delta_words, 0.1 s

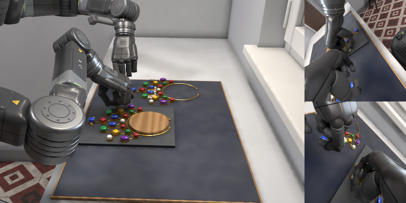R -93 470 817, 1 100 1, 99 -2 12, 0, tips 16 40 105, 20 51 106, 7 44 67, -10 41 60, -22 41 54. L -97 444 942, 0 100 0, 0 0 100, 7, tips 17 -31 106, 18 -63 108, 6 -43 74, -10 -40 66, -21 -39 60. Base. Camera 491, 0 48 88, 100 -1 0

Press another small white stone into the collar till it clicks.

R left 2 down 6 near 1 tipleft 1t501504499i500497500m500500501r500500500l500500500 L down 1 tipaway 0 open 1t500501500i500500500m500500500r500500500l501500500 B500500500
